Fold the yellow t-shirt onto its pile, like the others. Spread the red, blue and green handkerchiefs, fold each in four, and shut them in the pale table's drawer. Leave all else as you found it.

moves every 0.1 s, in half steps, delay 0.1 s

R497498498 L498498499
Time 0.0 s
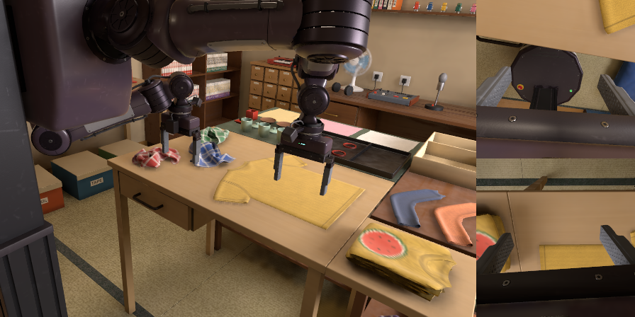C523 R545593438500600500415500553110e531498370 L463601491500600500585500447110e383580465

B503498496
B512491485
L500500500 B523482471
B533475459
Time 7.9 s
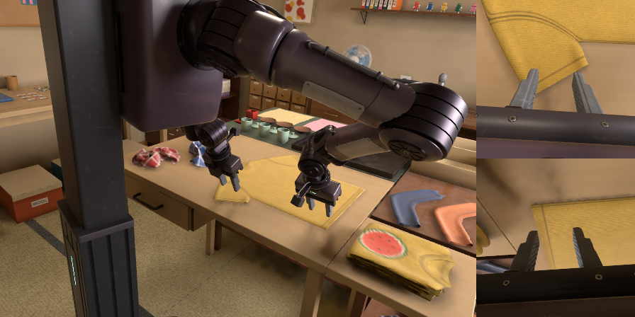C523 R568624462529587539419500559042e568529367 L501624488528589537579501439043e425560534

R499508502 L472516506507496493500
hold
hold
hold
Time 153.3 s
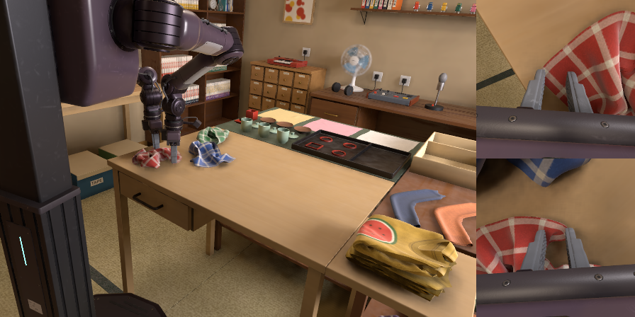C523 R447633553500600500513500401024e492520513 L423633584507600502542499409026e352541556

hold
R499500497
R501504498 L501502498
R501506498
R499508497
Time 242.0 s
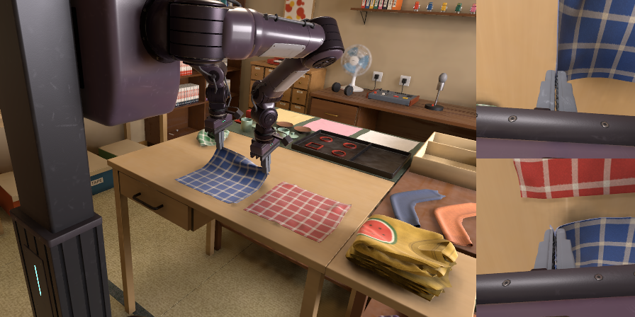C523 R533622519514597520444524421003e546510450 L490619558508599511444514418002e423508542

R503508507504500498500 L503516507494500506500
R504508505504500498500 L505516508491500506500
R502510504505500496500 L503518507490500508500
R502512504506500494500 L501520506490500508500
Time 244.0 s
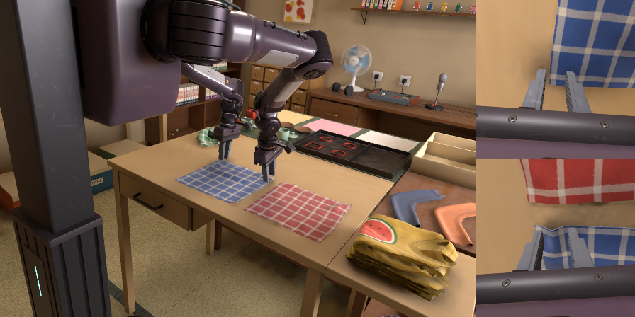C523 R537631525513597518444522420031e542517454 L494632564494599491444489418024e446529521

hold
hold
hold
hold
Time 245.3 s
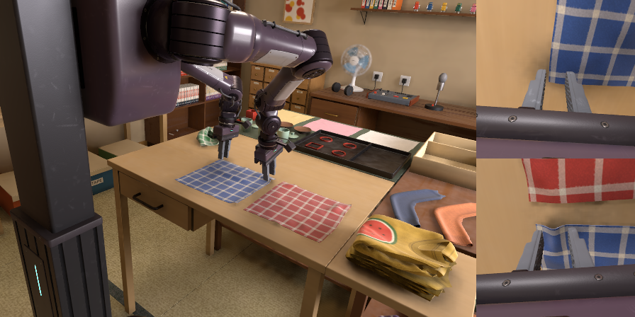C523 R537628525513597518444523421031e542516454 L494630564495600493444492418024e443525526

R499468502 L495462497505500496500
R499466502500502500500 L496462499505500496500
R501464503 L497462498506500494500
R501462506498504499500 L500460500507500493500
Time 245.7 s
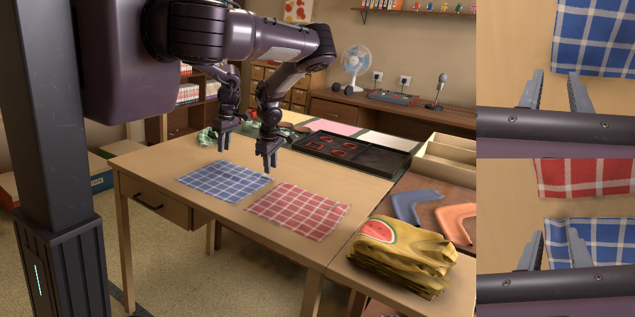C523 R537621526513597518443523421031e544512453 L494622565499600498443498418030e435516534

R498462506 L505458503507502493500
R496460509498504499500 L509460504505502492500
R496460509497506501500 L514460504507500490500
R494462513 L517460506508500491500
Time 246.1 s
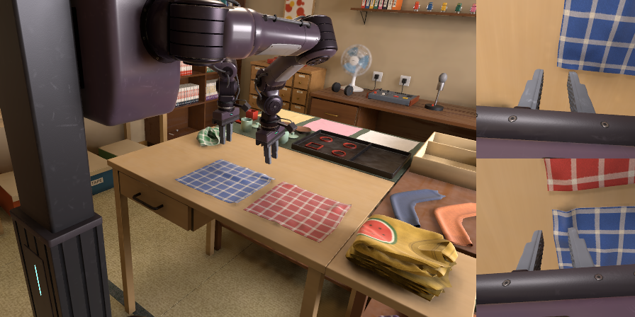C523 R537613528514598516440521423031e543508454 L496613566505600503443506418030e430509538

R491462513498504499500e485482519 L522460507508502491500
R490464515498506499500e481484521 L524464506507502493500
R492466516498504499500e482490520 L524466506507500493500
R490470515498504499500e482490520 L526468507507500493500
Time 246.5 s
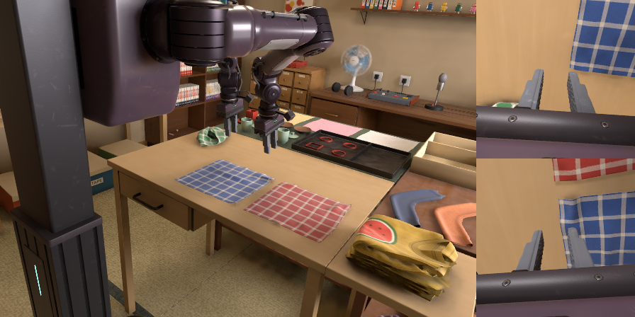C523 R535605532515598514438521424031e540504457 L502605568512599509443514419030e429505539

R490472515 L523472508504502493500
R491476513498504499500 L522476507504502493500
R490480512 L520480506506500494500
R493486507 L511486502
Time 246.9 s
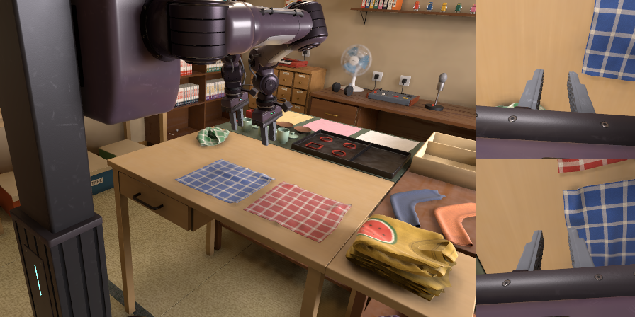C523 R534600536516598513436520426031e537502460 L507600570516598513443520420030e430503538

hold
hold
L498498499
R499498497
hold
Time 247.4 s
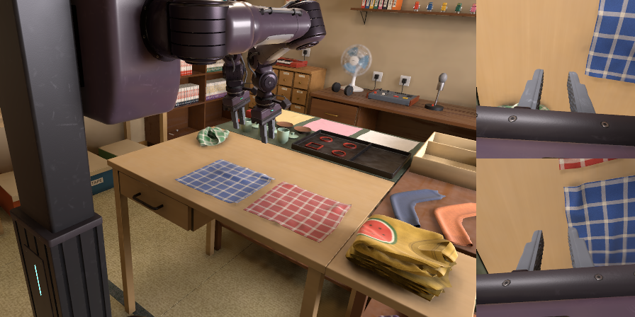C523 R533600536516598513436520426031e537501460 L508599570516598513443521420030e430503538

hold
hold
hold
L499500497
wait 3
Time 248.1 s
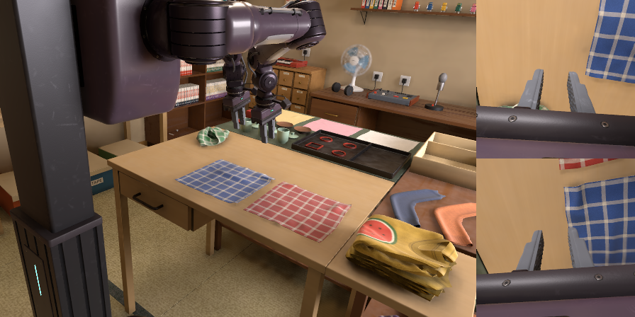C523 R533599536516598513436520426031e537501460 L508599570516598513443520420030e430503538

B502501502
B508505507
B515511515
L497502505 B523517523
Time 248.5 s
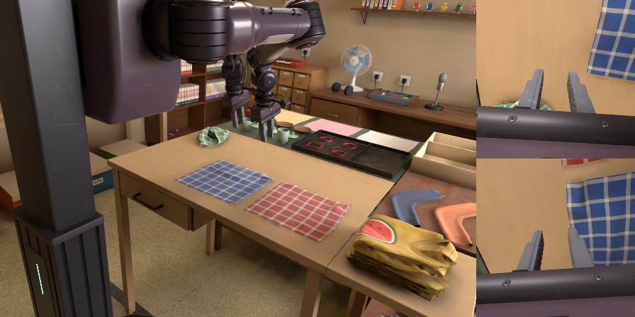C523 R531599541516598514438521425031e536501467 L505599575516598514445521419030e428503542

B530522530
B535526534
B537528537
B538528539
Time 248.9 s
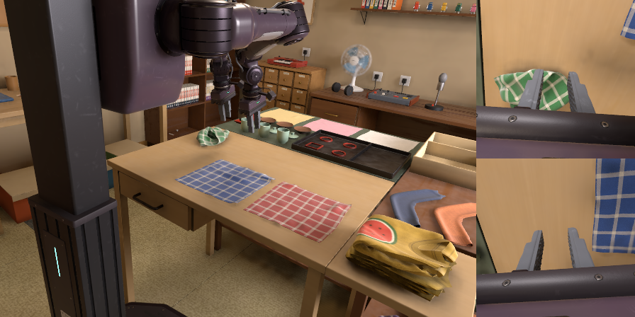C523 R518600571514598515446520418031e531502496 L489600602514598515454520414030e416503560

B538528538
B535526535
B531523531
B525519526
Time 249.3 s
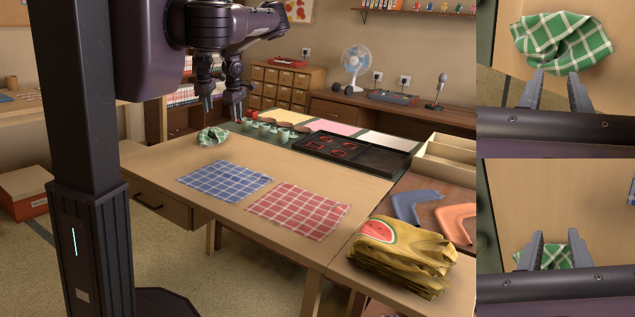C523 R501600599513598516455520413031e522501526 L468600627513598517463520409030e400503577

B519514519
B512508511
hold
hold
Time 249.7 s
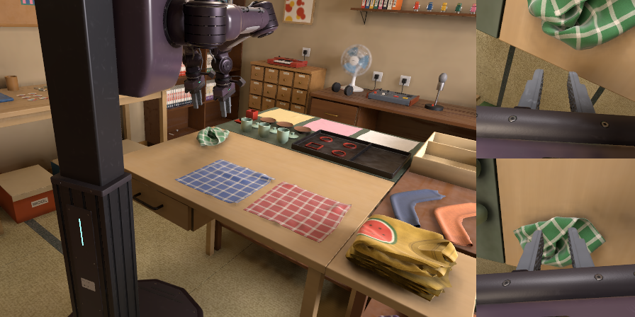C523 R493600609512598517459520411031e518501537 L460600636513598517467520408030e394503583

hold
hold
hold
hold
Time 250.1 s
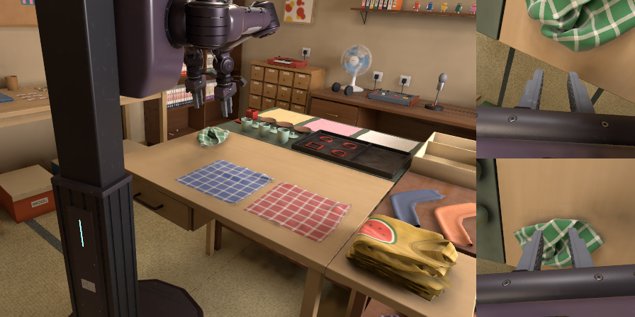C523 R494599608512598517458520411031e518501537 L461599635512598517467521408030e395503583

hold
hold
hold
hold
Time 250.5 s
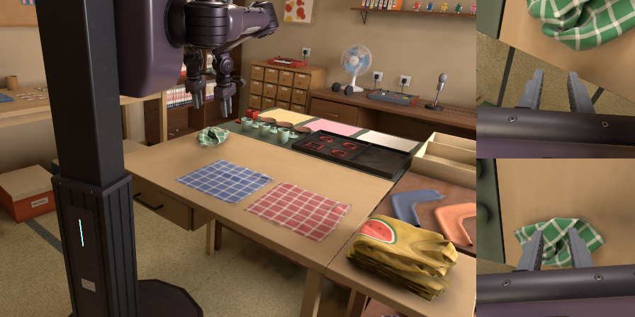C523 R494599608512598517458520411031e518501537 L461599635512598517467520408030e394503583

R499498497500500500540 L499498497500500500540
R498500499500500500540 L498498499500500500540
R499500497500500500540 L498500496500500500540
R499498497500500500540 L498498496500500500540
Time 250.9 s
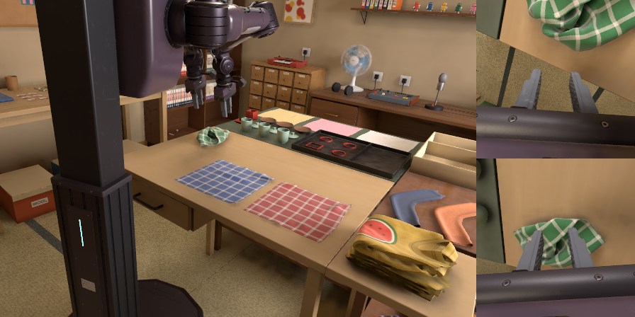C523 R494600609512598517458520411036e518501537 L461599635512598517467520408049e395503583

R499496497500500500540 L498498496500500500540
R499498497500500500540 L499498497500500500536
R499498497500500500536
hold
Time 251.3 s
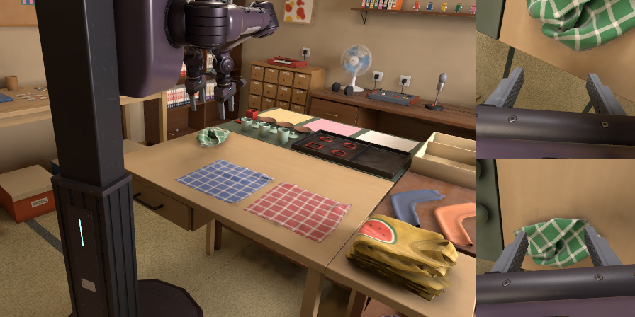C523 R494600608512598517458520411086e518501537 L461599635512598517467520408094e395503583

L498498496
hold
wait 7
R498498496
hold
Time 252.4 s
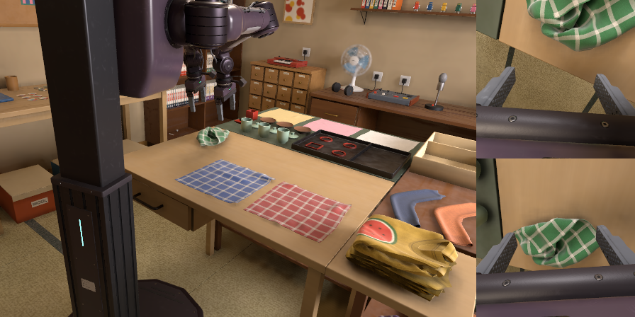C523 R494599609512598517458520411100e518501537 L461599635512598517467520408100e395503583

hold
L501502496503506499485
L503506495507512497471
L503510495507514497500
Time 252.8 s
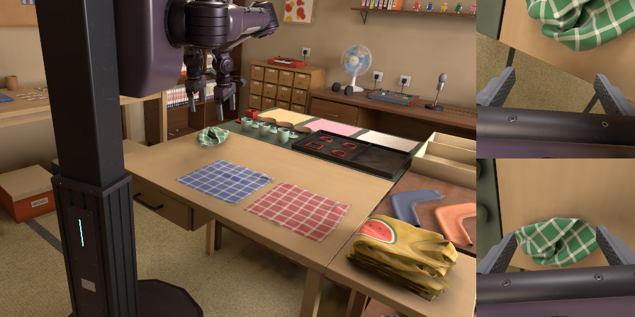C523 R494599608512598517458520411100e518501537 L461600635513597518464522409100e394503583

L505510496507516497460
L506510494508518495460
L507512493508520495460
L509514494508522495468
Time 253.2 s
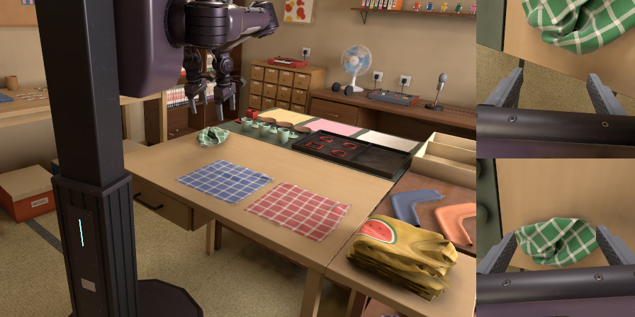C523 R494599608512598517458520411100e518501537 L463603634518596521453528416066e391504584

L509514494508522495467
L509514494508522495500
L510514492510524495500
L510514492510524495500
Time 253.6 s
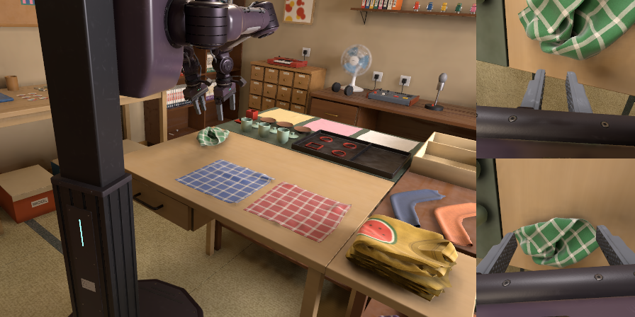C523 R494599608512598517458520411100e518501537 L465606633525594523440534427026e389505584

L510514492509524494500
L512516493509524494500
L512516493510524495500
L513516492510526495500
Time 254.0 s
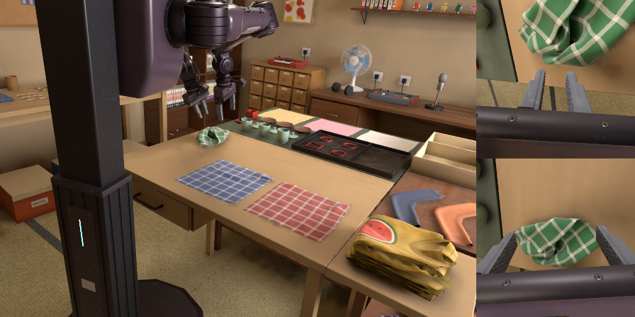C523 R494599608512598517458520411100e518501537 L468610632534591524430542442026e387507584

L511514490509526494500
L512512493505524492500
L512510496504524491500e494528498
L514510497504524491500e499526497
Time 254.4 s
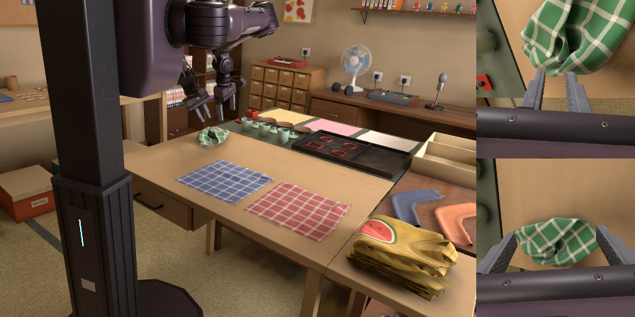C523 R494599608512598517458520411100e518501537 L471613631543588522422548459026e385511584

L516512498504522491500
L517512499503520492500
L518512498503520492500
L517512499503518492500e510538492
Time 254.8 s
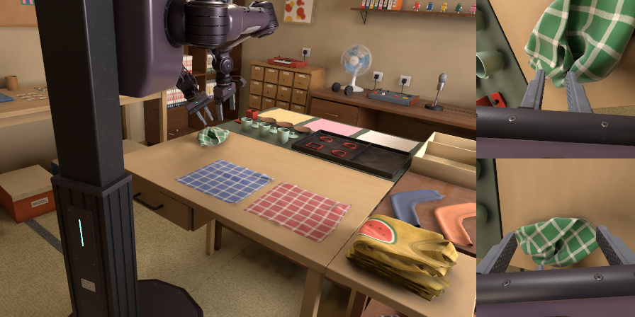C523 R494599608512598517458520411100e518501537 L474616631552584516420554474026e387515584

L514516500503516495500
L516522501502510497500
L522526500
L514518497
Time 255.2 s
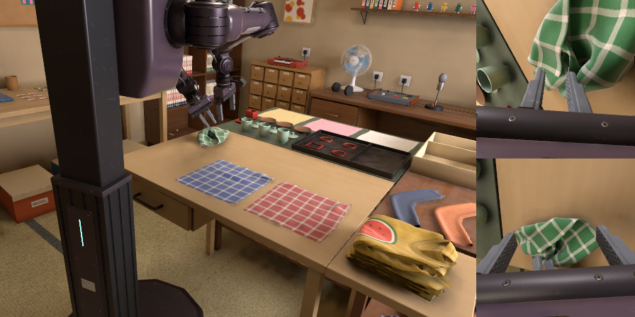C523 R494599608512598517458520411100e518501537 L478621632556582512420557483026e391522582

hold
L498496499501500498500
hold
R499498497
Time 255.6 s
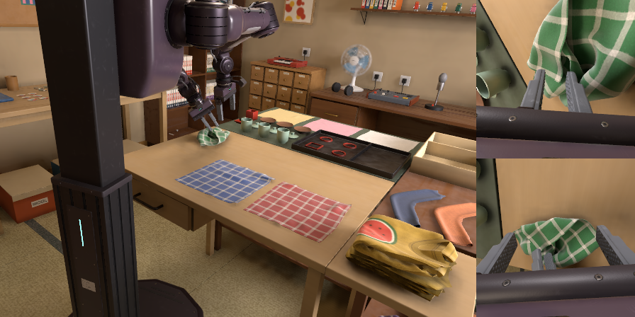C523 R494599608512598517458520411100e518501537 L480623632556582512420558483026e391523581

hold
L501500498
L504504498
L506506499
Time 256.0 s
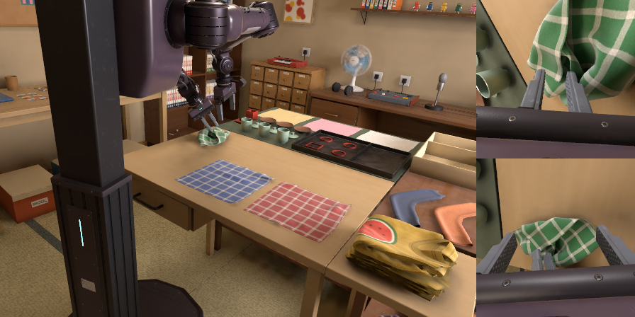C523 R494599608512598517458520411100e518501537 L480623632556582512420558483026e392523581

L507508497499500502500
L506508499
L506508499
L506506499
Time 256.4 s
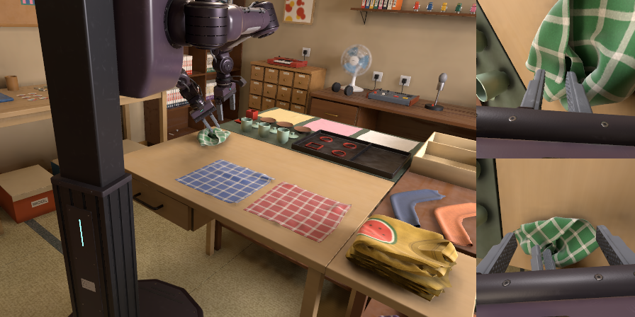C523 R494599608512598517458520411100e518501537 L482625633556582512420557483026e396526579

L506506499
L507506497
L507508497
L506506499500500500488
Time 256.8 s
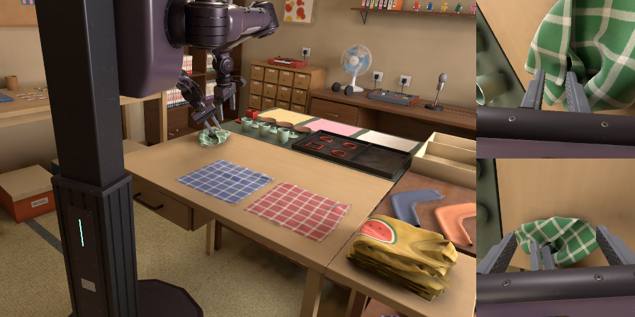C523 R494599608512598517458520411100e518501537 L483627633556582512420557483026e399528578

L499504497
L495502497500500500474
L493502496
L495500497
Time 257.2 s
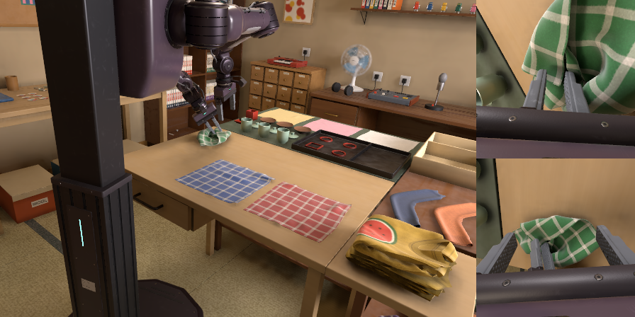C523 R494599608512598517458520411100e518501537 L484629633556582511420557483008e400529577

hold
L498498496
hold
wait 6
L496496495
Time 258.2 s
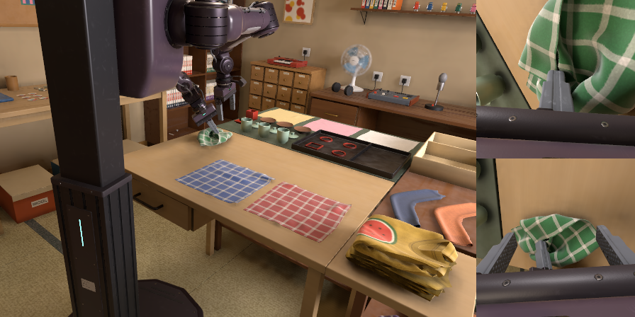C523 R494599608512598517458520411100e518501537 L483629633556582511420557483000e400530577

hold
hold
hold
L491484496
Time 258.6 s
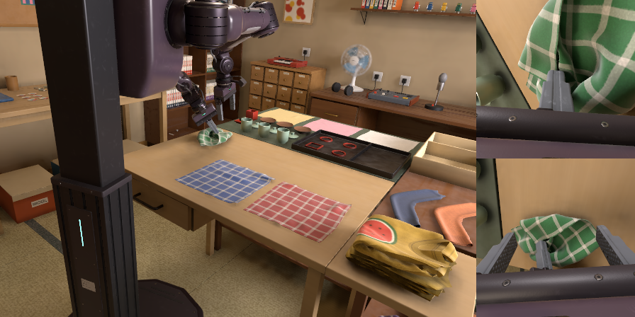C523 R494599608512598517458520411100e518501537 L483629633556582511420557483000e399529577

L483474496503500499514
L480470494
L480474490501500498520
L485478486502500494500
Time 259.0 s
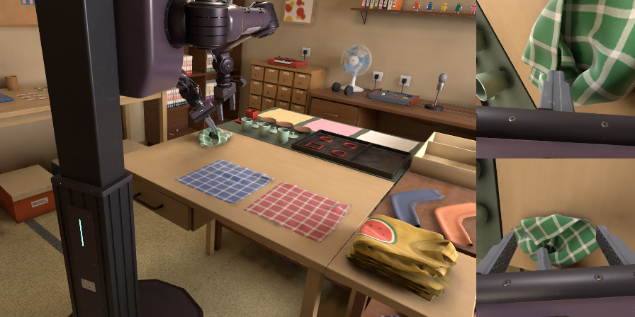C523 R494599608512598517458520411100e518501537 L480624632556582513420558483000e392524581

L490482482502500489530
L491484480502500487500
L490484479503500485500
L489488476503500485500
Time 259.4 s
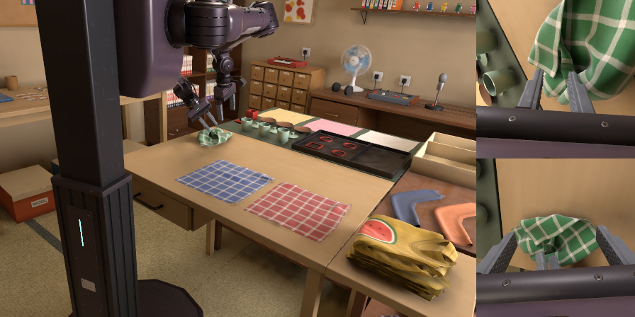C523 R494599608512598517458520411100e518501537 L478620628564576514426565484030e382522583

L491490477503500488500
L491492480502500489500
L493494481501500491500
hold
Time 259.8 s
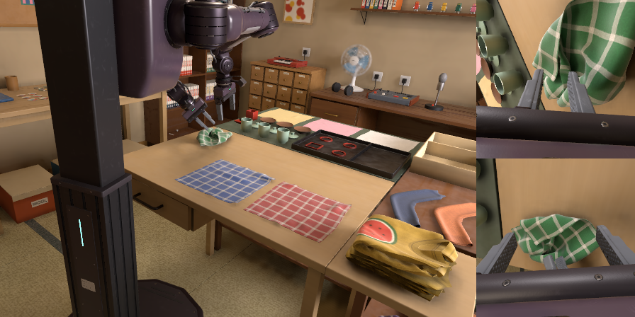C523 R494599608512598517458520411100e518501537 L476619624570570515432571485030e374523583

L499498494
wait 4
L500498500
hold
L501498498
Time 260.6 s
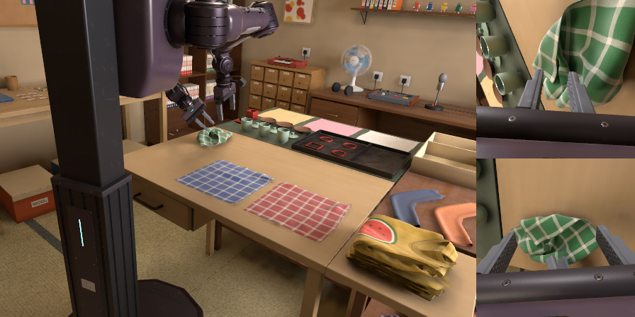C523 R494599608512598517458520411100e518501537 L476619624570570515432572485030e374523583

hold
L499498497501500498500
hold
L503500495500502500500
L508502491500504500500
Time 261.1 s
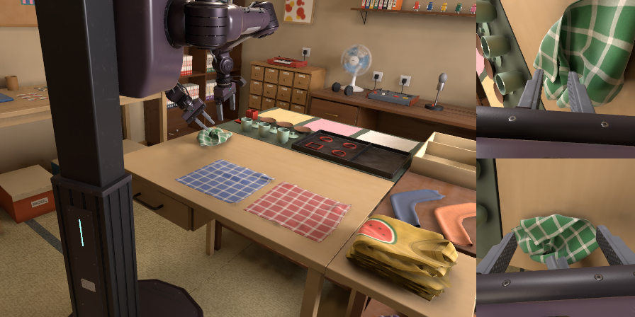C523 R494599608512598517458520411100e518501537 L476619624571569516432572486030e374524582

L512504489500504500500e520502499
L515504488500506500500
L518504488500506500500
L516506487500506500500
